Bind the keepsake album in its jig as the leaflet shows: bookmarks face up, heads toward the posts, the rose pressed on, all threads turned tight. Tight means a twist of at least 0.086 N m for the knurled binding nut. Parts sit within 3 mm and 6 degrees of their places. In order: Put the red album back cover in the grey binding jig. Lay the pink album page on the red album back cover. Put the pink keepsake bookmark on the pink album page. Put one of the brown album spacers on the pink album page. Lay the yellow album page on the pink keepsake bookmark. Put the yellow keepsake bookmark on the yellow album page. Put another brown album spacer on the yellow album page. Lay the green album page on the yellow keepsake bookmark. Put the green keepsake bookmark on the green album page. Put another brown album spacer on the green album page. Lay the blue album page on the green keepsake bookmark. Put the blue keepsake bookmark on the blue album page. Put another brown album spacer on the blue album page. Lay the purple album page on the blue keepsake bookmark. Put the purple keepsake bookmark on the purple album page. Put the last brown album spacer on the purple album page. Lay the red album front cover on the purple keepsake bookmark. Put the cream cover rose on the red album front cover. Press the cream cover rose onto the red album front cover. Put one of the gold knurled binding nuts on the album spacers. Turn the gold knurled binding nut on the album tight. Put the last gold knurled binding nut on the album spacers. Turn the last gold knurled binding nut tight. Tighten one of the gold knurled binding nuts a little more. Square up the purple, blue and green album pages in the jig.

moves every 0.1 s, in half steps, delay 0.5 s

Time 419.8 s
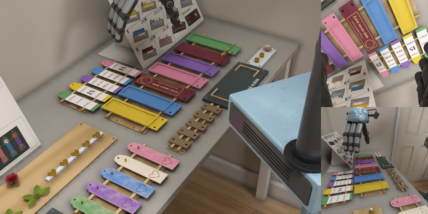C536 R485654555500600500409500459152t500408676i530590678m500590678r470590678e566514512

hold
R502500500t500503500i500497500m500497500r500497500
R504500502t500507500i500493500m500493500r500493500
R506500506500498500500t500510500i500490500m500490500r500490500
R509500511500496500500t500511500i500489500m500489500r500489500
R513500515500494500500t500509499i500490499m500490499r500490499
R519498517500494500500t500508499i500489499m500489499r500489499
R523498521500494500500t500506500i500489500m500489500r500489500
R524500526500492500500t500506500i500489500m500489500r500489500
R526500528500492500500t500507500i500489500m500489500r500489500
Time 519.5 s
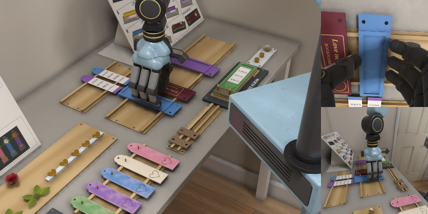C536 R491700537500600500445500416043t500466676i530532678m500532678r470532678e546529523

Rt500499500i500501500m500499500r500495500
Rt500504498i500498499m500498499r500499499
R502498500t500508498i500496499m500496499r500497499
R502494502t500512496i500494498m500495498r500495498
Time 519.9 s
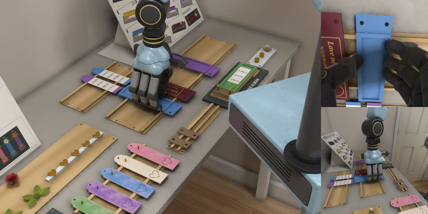C536 R491703537500600500446500416033t500470676i530526678m500526678r470527678e543531524

R500488500
R500486500m500494498
Re501494492
R500496500
hold
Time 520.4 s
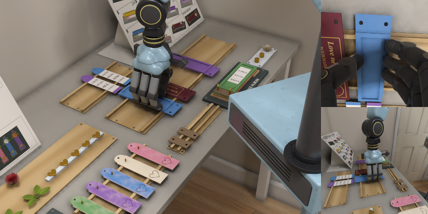C536 R492703537500600500446500416033t500470676i530526678m500526678r470526678e543531524

hold
hold
hold
R502490500
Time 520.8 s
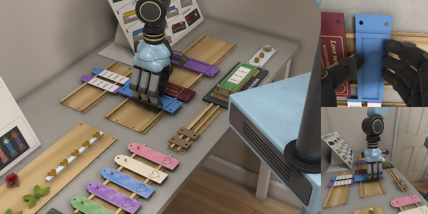C536 R491701537500600500446500416033t500470676i530526678m500526678r470526678e544530523

R506480502500504500500
R520468507500516500500
R539462514500532500500
R564462526500550500500
R586470533500566500500
R602482540500578500500
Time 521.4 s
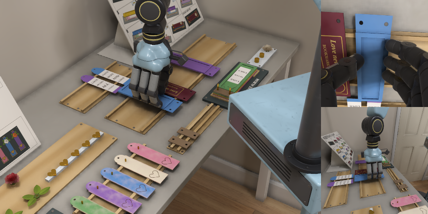C536 R492700537500600500445500416033t500470676i530526678m500526678r470526678e545528522

R612494543500586500500
R620498544500592498500
R619500546500592498500
R612500543500586498500
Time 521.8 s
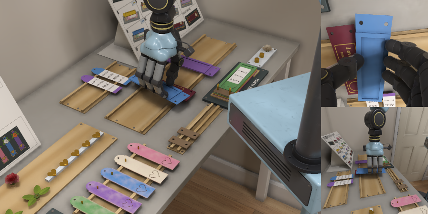C536 R502692541500600500424500435033t500470676i530526678m500526678r470526678e555521518

R602502540500578500500
R584506531500566498500
R567508524500550498500
R539508516500530498500
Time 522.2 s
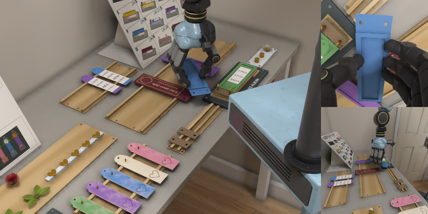C536 R522691549500600500401500484033t500470676i530526678m500526678r470526678e562518517

R518506507500514498500
R506504502
hold
R500500500502500500500
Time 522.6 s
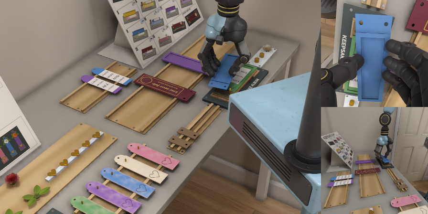C536 R544691557499600500409500541033t500470676i530526678m500526678r470526678e570516518

hold
hold
hold
hold
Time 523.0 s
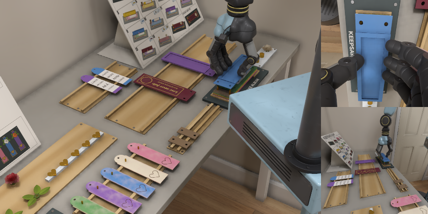C536 R550693560500600499416500554033t500470676i530526678m500526678r470526678e570517520

R500500498
R500504498498498500500
R500508498
R500512500
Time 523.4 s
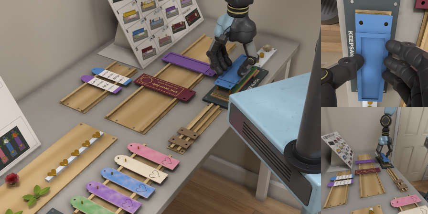C536 R550693560500600500416500555033t500470676i530526678m500526678r470526678e570517520

R500514500
R500516500
R500516500
R500516500
R500512500
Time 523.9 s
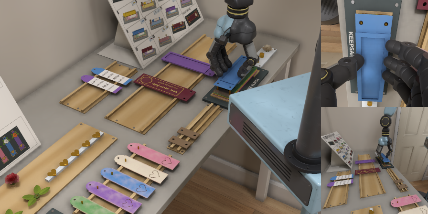C536 R550694559500600499416501554033t500470676i530526678m500526678r470526678e570518521

R500508500t500511497
R502504500t500508498i500496499m500497499r500497499
Rt500502499i500501500m500501500r500501500
Rt500498500i500504500m500504500r500504500
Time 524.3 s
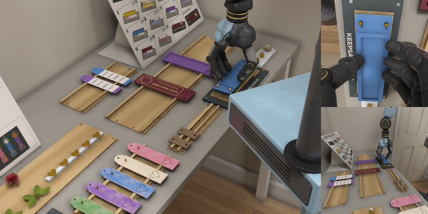C536 R550698559500600499416501554033t500470676i530526678m500526678r470526678e568520524

Rt500497500i500505500m500505500r500505500
Rt500496500
Ri500502500m500502500r500502500
R500498500t500499500
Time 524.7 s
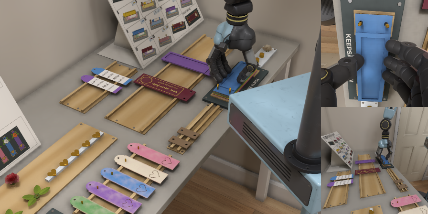C536 R550699559500600499416500554033t500470676i530526678m500526678r470526678e568521525

R500494500500502500500
R496492500500504500500
R476490502500512500500
R451490507500524500500t500502500i500498500m500498500r500498500
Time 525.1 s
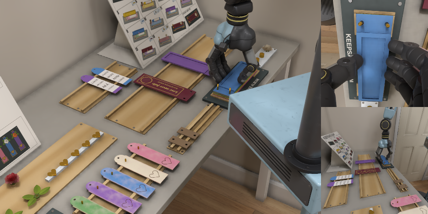C536 R550699559500600499416500554040t500467676i530531678m500531678r470531678e568521525

R425494511500538500500t500505500i500495500m500495500r500495500
R405498512500550500500m500495500r500495500
R393500515502556500500t500505500i500495500m500495500r500495500
R389500515502556500500t500505500i500495500m500495500r500495500
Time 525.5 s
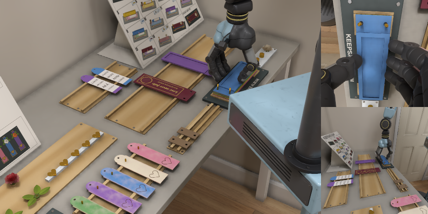C536 R549698559500600499417500556041t500467676i530531678m500531678r470531678e568520524

R387500515500558500500t500502500i500499500m500499500r500499500
R381500517500562500500t500503499i500498499m500498499r500498499
R375500518502566500500t500501500i500499500m500499500r500499500e404538460
R365500518502570500500i500499500m500499500r500499500
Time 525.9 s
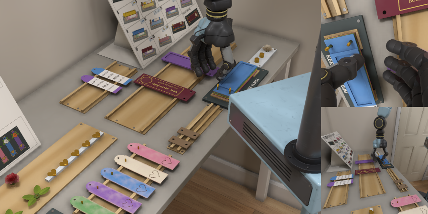C536 R529697562500600499442500581031t500471676i530526678m500526678r470526678e554523520

R357500519502574500500t500504499i500498500m500498500r500498500
R360502521502572500500t500507498i500496499m500496499r500496499
R371502518502566500500t500509497i500495499m500495499r500495499
R395504515502554502500t500498501i500501500m500501500r500501500
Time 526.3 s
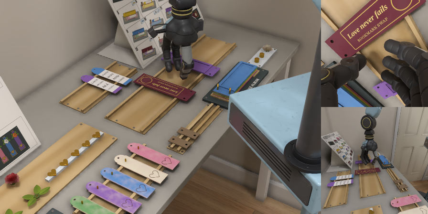C536 R508697565500600499477501597026t500474675i530524678m500524678r470524678e540527515

R417508511502544502500t500497502i500501501m500501501r500501501
R449510509502528502500t500495502r500502501
R476508504500514502500
R494504502
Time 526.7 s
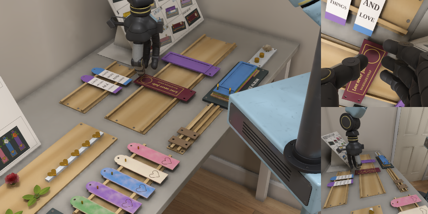C536 R475697569501600499534500594017t500480674i530520677m500520677r470520677e515541504

hold
hold
hold
hold
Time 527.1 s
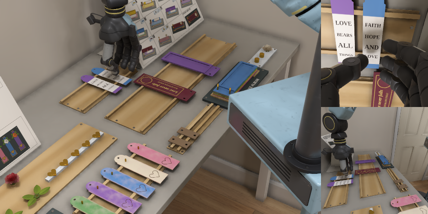C536 R463698571500600500554500584021t500477676i530522678m500522678r470522678e508548501

hold
R500504500
R500510500502498500500
R500518500
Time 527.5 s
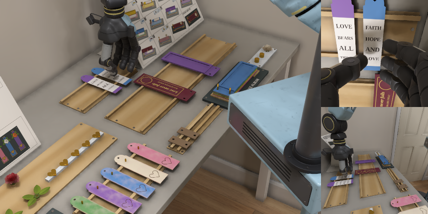C536 R462699571500600499555501584022t500476676i530522678m500521678r470522678e507548502

R500522500t500501500i500498500m500498500r500498500
R500520500t500505500i500494500m500494500r500495500
R500516500r500495500
Rr500495500
Rm500498499r500499499
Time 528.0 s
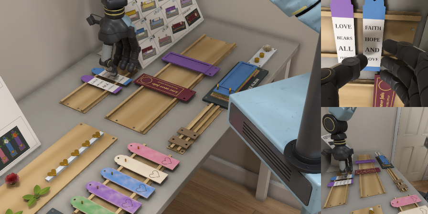C536 R462700571500600500554500584022t500476676i530522678m500521678r470522678e507549502

R502502500t500503499i500498499m500498499r500499499
hold
R502498500
R502492500
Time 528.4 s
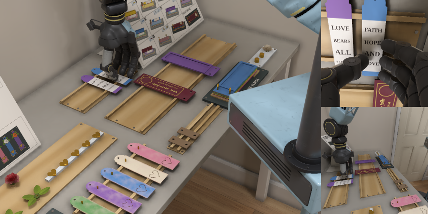C536 R462704571500600500554500584014t500480676i530517678m500517678r470517678e506551503

R500488500
R500486500
hold
hold
hold
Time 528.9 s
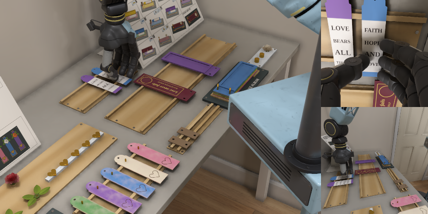C536 R462704571500600500554500584014t500480676i530517678m500517678r470517678e506551503

R502490500
R506480500
R524468502
R548466501
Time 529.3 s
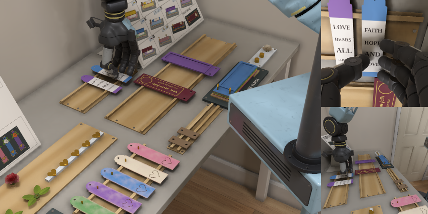C536 R462702571500600500554500584014t500480676i530517678m500517678r470517678e506550503

R582470503500494500500
R608478503500488498500
R630488504498472498500
R644496503498458500500e578450537
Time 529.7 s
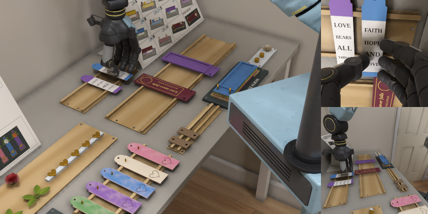C536 R463699571500600500554500584014t500480676i530517678m500517678r470517678e507548502

R646500503498448500500
R640498501500442500500
R630498502500440498500
R622500504498440498500
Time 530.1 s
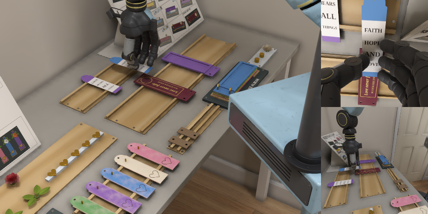C536 R482693571500600501548499588014t500480676i530517678m500517678r470517678e516539503

R614500503498440498500
R608500503498440500500
R602498502498440500500
R598500504500440500500
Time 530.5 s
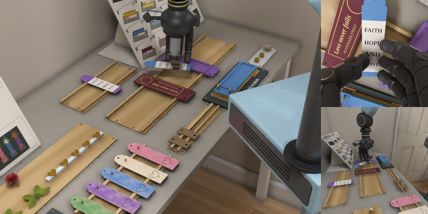C536 R515693572499600501506499600014t500480676i530517678m500517678r470517678e539527513

R592500502500438500500
R588502502500436498500
R568508502498442498500
R540514503498452498500
